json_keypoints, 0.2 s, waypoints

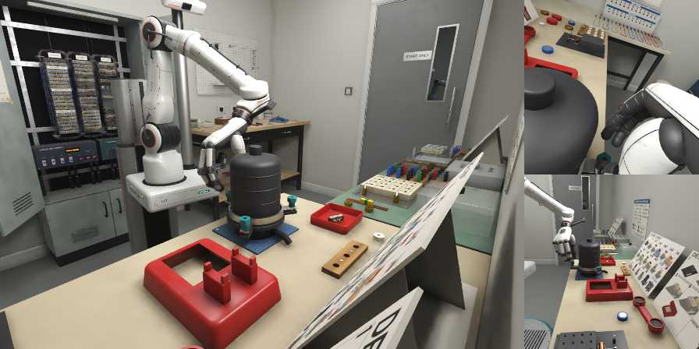R 491 31 115, 24 -5 -97, -17 -99 1, 32, tips 21 40 177, 33 93 178, 9 93 178, -14 57 94, -31 56 84. Base. Camera 1123 -361 361, -74 61 -29, 63 77 1
{"arm": {"points": [461.7, 36.1, 231.0, 495.4, 56.4, 114.7, 486.7, 4.6, 114.9], "thumb": [21.3, 39.6, 176.9], "index": [33.3, 93.4, 178.1], "middle": [8.7, 93.4, 177.9], "ring": [-14.0, 56.9, 93.9], "little": [-30.7, 55.5, 84.3]}, "base": [0.0, 0.0, 0.000]}

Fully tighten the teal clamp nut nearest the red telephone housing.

{"arm": {"points": [461.4, -3.4, 244.1, 489.4, 26.0, 128.1, 493.2, -27.8, 127.9], "thumb": [21.5, 39.3, 176.9], "index": [33.3, 93.6, 178.1], "middle": [8.7, 93.6, 177.9], "ring": [-14.1, 57.0, 94.0], "little": [-30.4, 55.5, 84.4]}}
